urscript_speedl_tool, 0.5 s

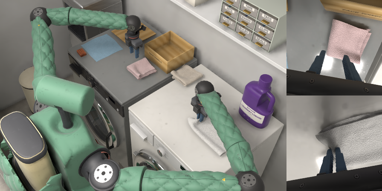R 260 1380 1111, 0 100 0, 59 0 -81, 8. L -79 1305 1534, 0 100 0, 57 0 -82, 44. Base. Camera 2265, -2 73 68, 100 2 0

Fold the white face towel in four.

speedl(in_tool([-0.001, 0.122, -0.085, 0.00, 0.00, 0.00]), a=5) # right
rq_move(243) # right
speedl(in_tool([-0.001, 0.000, 0.000, 0.00, 0.00, 0.00]), a=5) # left
rq_move(153) # left
set_base([0.000, 0.000, 0.000])
